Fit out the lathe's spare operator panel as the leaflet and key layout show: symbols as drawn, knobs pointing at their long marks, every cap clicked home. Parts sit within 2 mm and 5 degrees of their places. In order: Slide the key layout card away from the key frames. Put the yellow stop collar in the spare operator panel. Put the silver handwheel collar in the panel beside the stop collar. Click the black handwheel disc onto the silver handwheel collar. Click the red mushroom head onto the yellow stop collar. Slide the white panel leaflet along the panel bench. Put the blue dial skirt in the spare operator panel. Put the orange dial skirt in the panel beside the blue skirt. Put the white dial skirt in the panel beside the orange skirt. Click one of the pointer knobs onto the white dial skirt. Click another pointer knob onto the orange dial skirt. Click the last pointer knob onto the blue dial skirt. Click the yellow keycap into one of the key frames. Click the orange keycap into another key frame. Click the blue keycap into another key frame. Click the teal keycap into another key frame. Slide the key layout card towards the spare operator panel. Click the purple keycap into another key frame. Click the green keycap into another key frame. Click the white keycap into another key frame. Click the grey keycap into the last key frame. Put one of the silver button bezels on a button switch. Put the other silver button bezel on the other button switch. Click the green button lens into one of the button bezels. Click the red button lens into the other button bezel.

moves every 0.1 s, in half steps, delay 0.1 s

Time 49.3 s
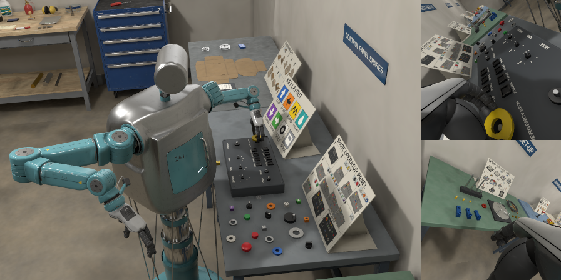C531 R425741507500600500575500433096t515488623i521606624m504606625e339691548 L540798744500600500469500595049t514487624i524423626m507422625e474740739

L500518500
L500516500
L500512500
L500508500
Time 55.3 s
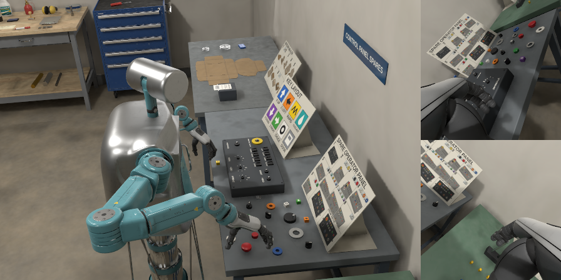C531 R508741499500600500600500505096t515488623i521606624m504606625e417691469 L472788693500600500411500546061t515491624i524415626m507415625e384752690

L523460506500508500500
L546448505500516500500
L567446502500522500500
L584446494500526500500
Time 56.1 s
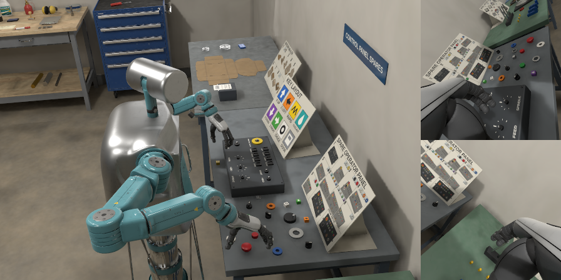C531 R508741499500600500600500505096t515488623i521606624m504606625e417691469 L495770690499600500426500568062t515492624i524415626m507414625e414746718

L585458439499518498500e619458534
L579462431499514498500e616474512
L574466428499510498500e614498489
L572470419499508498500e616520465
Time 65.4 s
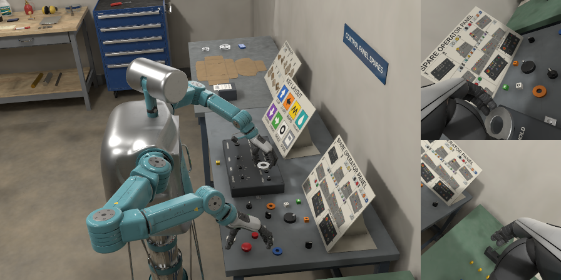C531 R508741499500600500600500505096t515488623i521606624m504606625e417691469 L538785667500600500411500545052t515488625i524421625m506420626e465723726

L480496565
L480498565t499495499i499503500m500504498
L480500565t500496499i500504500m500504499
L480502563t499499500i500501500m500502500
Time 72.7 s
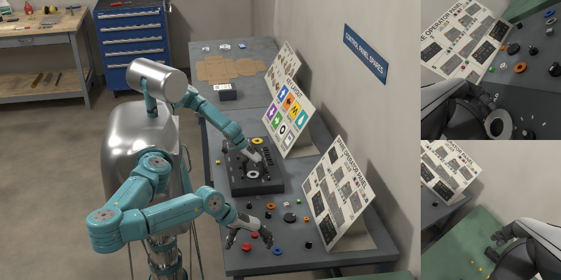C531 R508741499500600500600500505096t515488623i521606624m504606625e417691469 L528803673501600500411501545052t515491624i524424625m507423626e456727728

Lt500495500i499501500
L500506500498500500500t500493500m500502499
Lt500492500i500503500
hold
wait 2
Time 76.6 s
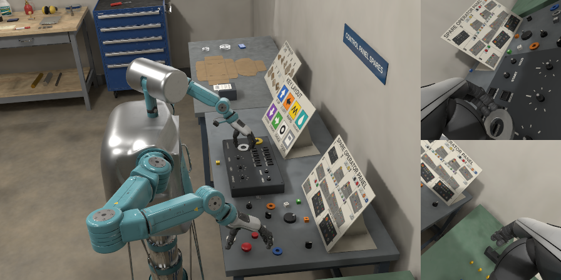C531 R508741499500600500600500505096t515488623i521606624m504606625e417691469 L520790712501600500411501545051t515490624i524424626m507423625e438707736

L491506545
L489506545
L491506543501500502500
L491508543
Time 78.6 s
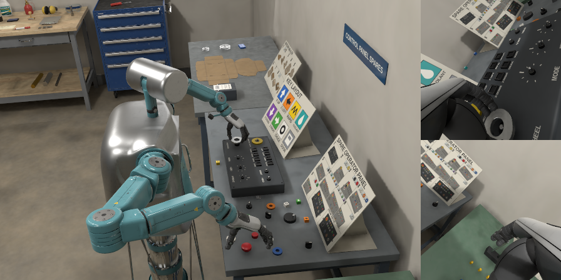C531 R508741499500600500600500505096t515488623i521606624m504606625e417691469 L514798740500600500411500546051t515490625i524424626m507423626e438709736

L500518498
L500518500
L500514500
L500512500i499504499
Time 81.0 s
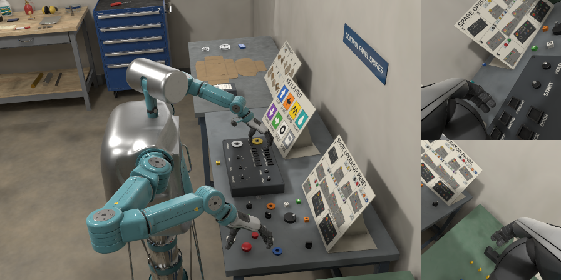C531 R508741499500600500600500505096t515488623i521606624m504606625e417691469 L540787705500600500404499528063t515493625i524415625m507414626e453714733

L535494391499482498500
L531500390498480500500e564528464
L527504389500480500500
L524508388500480500500
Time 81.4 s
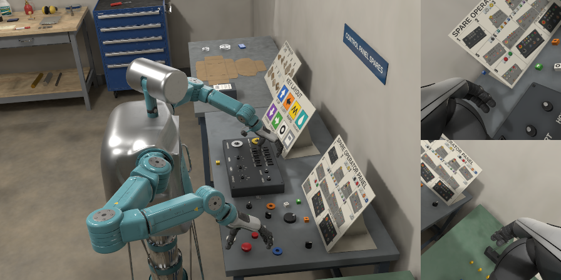C531 R508741499500600500600500505096t515488623i521606624m504606625e417691469 L548786682500600500401500516063t515493625i524415625m507414626e466720727

L520514387500480500500
L517518389500480500500
L517522389500478500500
L515528388500478500500e561540412
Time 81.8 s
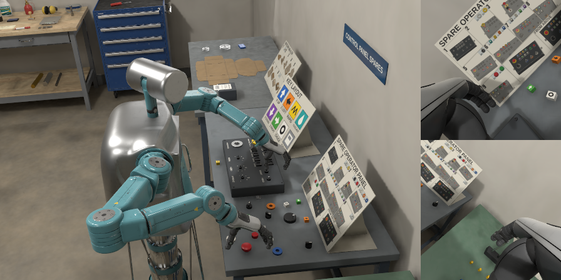C531 R508741499500600500600500505096t515488623i521606624m504606625e417691469 L552788659499600500400499501063t515493625i524415625m507414626e480728714

L511530389500478498500e555536404
L512532392500478498500e548534399
L510536395500478500500
L509534405500478500500
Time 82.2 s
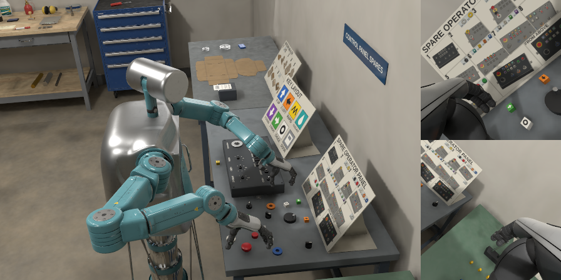C531 R508741499500600500600500505096t515488623i521606624m504606625e417691469 L556794636500600500401500485063t515493625i524415625m507414626e492736694

L508532419500480500500
L508528436500482500500
L506520452500484498500
L502512474500490498500
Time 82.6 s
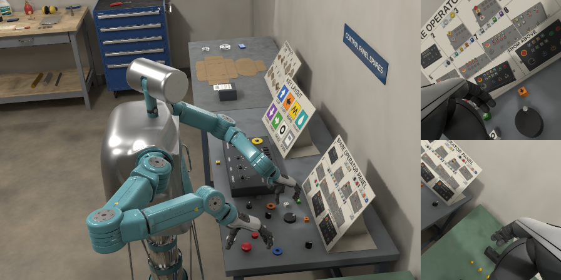C531 R508741499500600500600500505096t515488623i521606624m504606625e417691469 L557801619499600500405499470063t515493625i524415625m507414626e496742674

hold
hold
hold
L500500500
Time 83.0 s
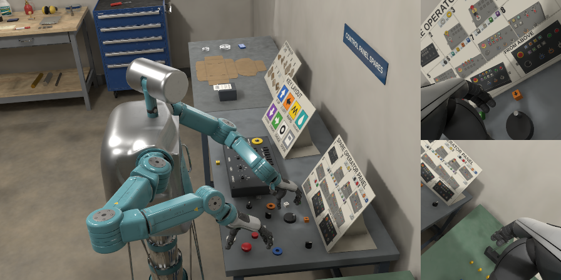C531 R508741499500600500600500505096t515488623i521606624m504606625e417691469 L558802616500600500406500466063t515493625i524415625m507414626e496743669

L503502495i500501500m500501499
L507508489t500495500i499503500m500503499
L510512484500498500500t500498500i500501500m500502500
L509514480t500498500i500501500
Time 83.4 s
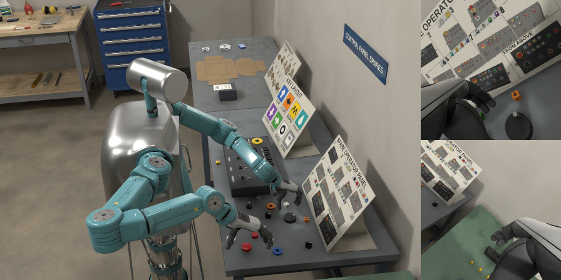C531 R508741499500600500600500505096t515488623i521606624m504606625e417691469 L559803615500600500406500466061t515492625i524416625m507415625e496743668

L508532483
L504564493e491514471
L500572498
L500550502
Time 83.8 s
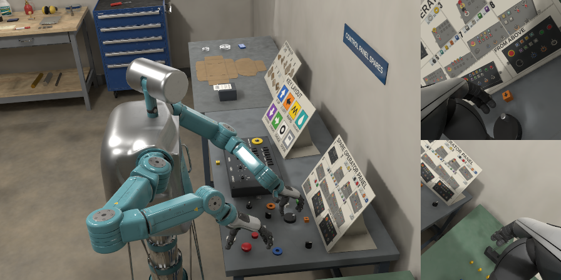C531 R508741499500600500600500505096t515488623i521606624m504606625e417691469 L560811612500600500406500465059t515490625i524417625m507416626e496745661

L500522500
L500508500
L498504500
hold
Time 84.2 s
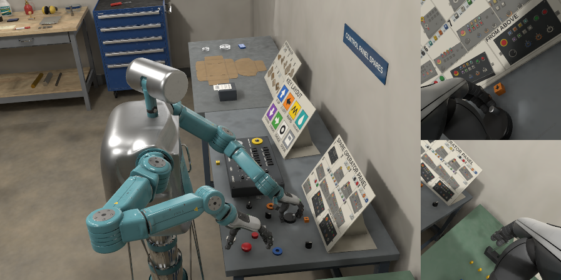C531 R508741499500600500600500505096t515488623i521606624m504606625e417691469 L560817612500600500406500465058t515490625i524417625m506417625e494747659

Lm500499500
Lt500498500i500503500m500503500
L498502500t500496500i500505500m500505500
L498500500i500505500
Lt500496500i500505500m500505500
Lt500496500i500505500m500505500
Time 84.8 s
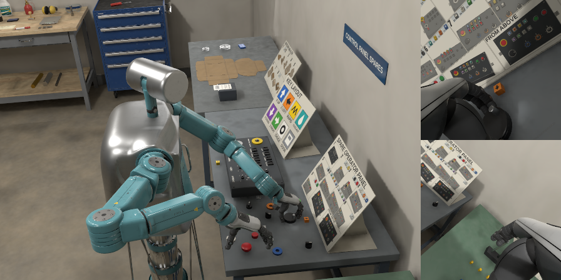C531 R508741499500600500600500505096t515488623i521606624m504606625e417691469 L560817612500600500406500465052t515488625i524421625m506420625e494747659

Lt500496500i500505500m500505500
Lt500501500i500501500m500502500
Lt500496500i500501500
Lt500494499
Lt500493499i499503499m500502499
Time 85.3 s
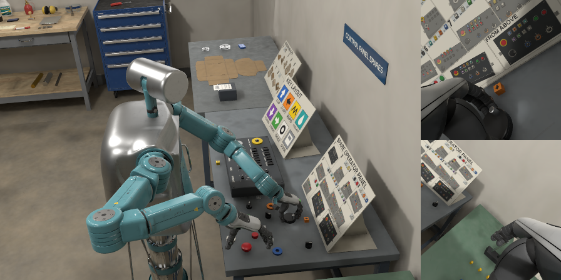C531 R508741499500600500600500505096t515488623i521606624m504606625e417691469 L560817612500600500406500465047t515487625i524424626m506424625e494747659

L502498500m500503499
L501484502m500504499
L499468506500504500500i500503500
L493460521500510500500
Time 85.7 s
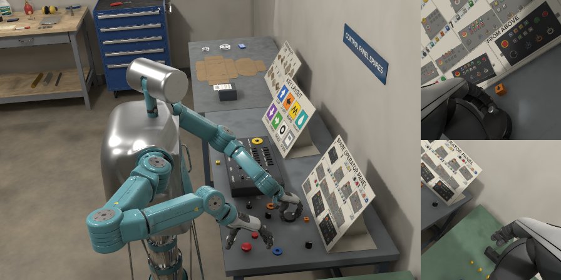C531 R508741499500600500600500505096t515488623i521606624m504606625e417691469 L560815612500600500406500466046t515486624i524425625m506424625e494746660

L486458538500514500500
L482460555500516502500
L478464565500516502500e493480595
L476468572500516500500e487478596
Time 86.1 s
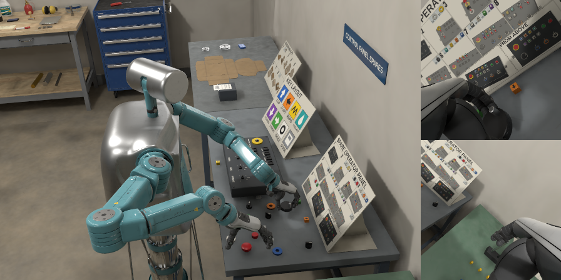C531 R508741499500600500600500505096t515488623i521606624m504606625e417691469 L557807621500600500403500475046t515486624i524425625m506424625e495744673

L473470576500514500500e477478593
L472470578500514502500e471476592
L472472580500514502500e466472588
L472476580500514502500e460470585
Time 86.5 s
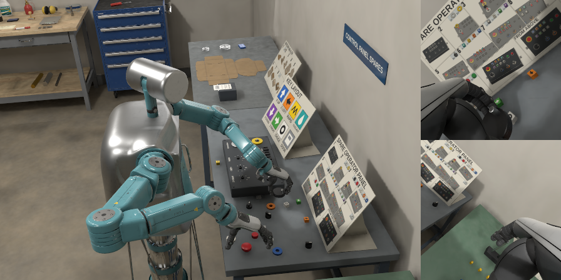C531 R508741499500600500600500505096t515488623i521606624m504606625e417691469 L551800636500600500401500486046t515486624i524425625m506424625e490740693

L472476580500512500500e456468580
L472478580500512500500e453468575
L472480580500512502500e450464570
L472482578500512502500e447464565
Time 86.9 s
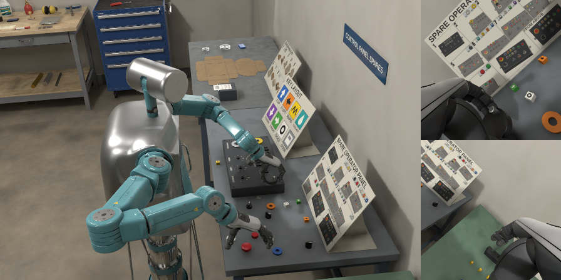C531 R508741499500600500600500505096t515488623i521606624m504606625e417691469 L545795653500600500400500495046t515486624i524425625m506424625e481733710

L475484576500512500500e446464559
L475486574500512500500e446464552
L476486572500510500500
L474488570500510500500
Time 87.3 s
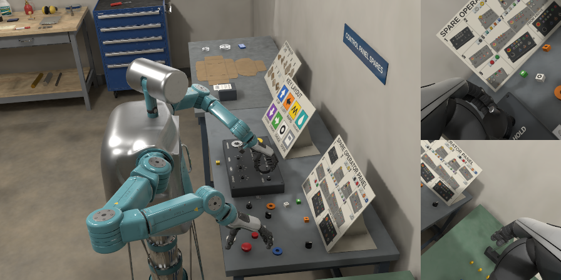C531 R508741499500600500600500505096t515488623i521606624m504606625e417691469 L540792669500600500400500504046t515486624i524425625m506424625e470726722

L475490568500510500500
L477492566500510502500
L478494563500508502500
L479494561500508500500
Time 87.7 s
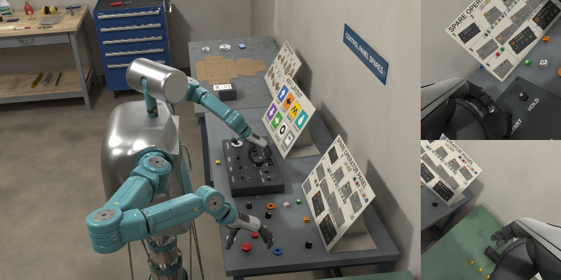C531 R508741499500600500600500505096t515488623i521606624m504606625e417691469 L534790683500600499401500511046t515486624i524425625m506424625e458719730

L479496559500508500500
L479496559500508500500
L480498557500508500500
L481498553500508500500
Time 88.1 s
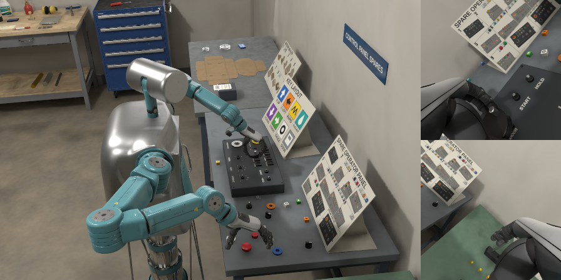C531 R508741499500600500600500505096t515488623i521606624m504606625e417691469 L530789695500600499401500517046t515486624i524425625m506424625e449714733

L483500551500508500500
L483500551502506500500
L483502551502506500500
L482502547500508500500
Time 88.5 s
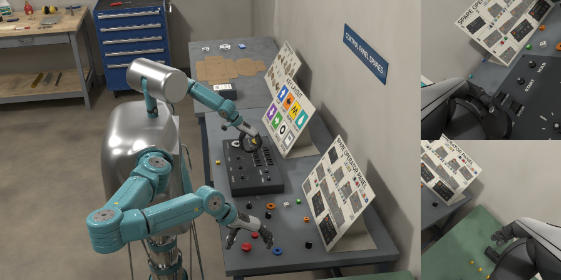C531 R508741499500600500600500505096t515488623i521606624m504606625e417691469 L526789706500600500402500522046t515486624i524425625m506424625e443710735

L483502545500508500500t501494500m500503500
L484504548500506500500
L485506546500506500500
L485506546500508500500
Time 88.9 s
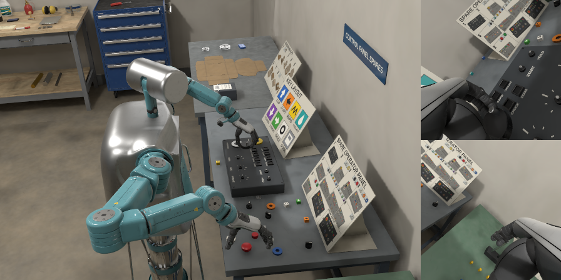C531 R508741499500600500600500505096t515488623i521606624m504606625e417691469 L523790716500600500404500527046t516486625i524425625m506424626e439707736

L483506543500508500500
L484508541500508500500
L486508542502508500500
L486508542502508500500
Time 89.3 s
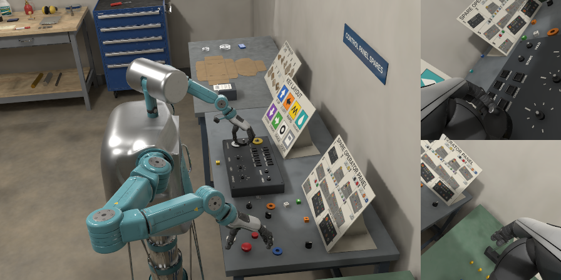C531 R508741499500600500600500505096t515488623i521606624m504606625e417691469 L519791724500600500405500532046t516486625i524425625m506424626e436706736

L486510540500506500500
L486512538500508502500
L487512536500508500500
L487514536500508500500
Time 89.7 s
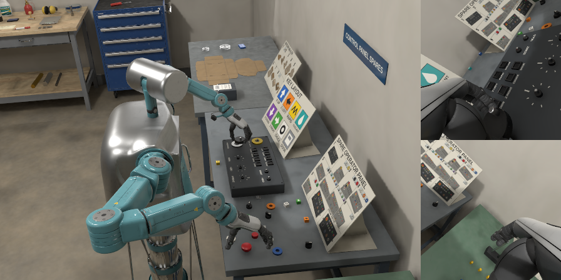C531 R508741499500600500600500505096t515488623i521606624m504606625e417691469 L516793733500600500407500538046t516486625i524425625m506424626e436706736

L487516536500508500500
L488516530502510500500
L492516525502510500500
L495510513
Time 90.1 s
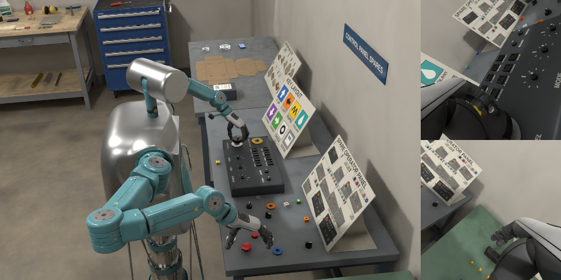C531 R508741499500600500600500505096t515488623i521606624m504606625e417691469 L514797739500600500410500543046t516486625i524425625m506424626e438708736

L499504506500502500500
hold
L500500500
hold
L499502498500502500500
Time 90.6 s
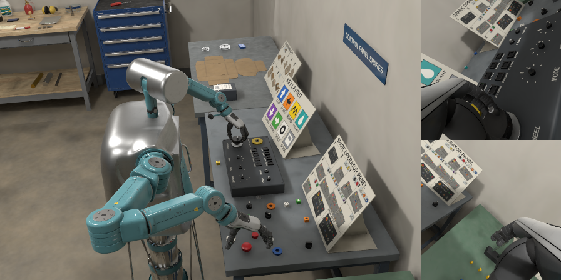C531 R508741499500600500600500505096t515488623i521606624m504606625e417691469 L514798741500600500411500545046t516486625i524425625m506424626e439709736

L499504498
L500508498
L500510498
L500510498
